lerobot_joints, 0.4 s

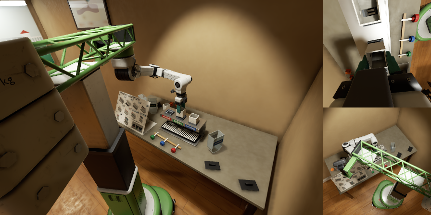R joints 10 72 100 117 -70 -89 -9, 440 -335 237, 0 0 -100, -86 50 0, 50. Torso joints 595. Base. Camera -498 -367 890, 82 16 -55, 14 -99 -8
{"j1.pos": 9.9, "j2.pos": 72.4, "j3.pos": 100.1, "j4.pos": 117.3, "j5.pos": -69.8, "j6.pos": -89.3, "j7.pos": -8.7, "grip.pos": 54, "t1.pos": 595.0, "forward.pos": 0.0, "left.pos": 0.0, "turn_left.pos": 0.0}

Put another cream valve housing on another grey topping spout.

{"j1.pos": 9.7, "j2.pos": 71.4, "j3.pos": 101.1, "j4.pos": 116.8, "j5.pos": -68.6, "j6.pos": -88.8, "j7.pos": -8.8, "grip.pos": 43, "t1.pos": 595.0, "forward.pos": 0.0, "left.pos": 0.0, "turn_left.pos": 0.0}
